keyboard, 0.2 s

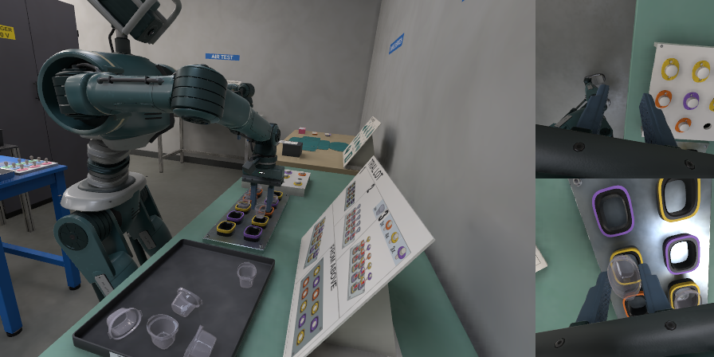R 5 336 765, 0 100 -2, -97 0 24, 34. L -93 242 1310, 0 100 1, 92 1 -38, 38. Base. Camera 414, 2 31 95, 100 -7 0

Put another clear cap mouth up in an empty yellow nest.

R> f2 w2 q1 x3
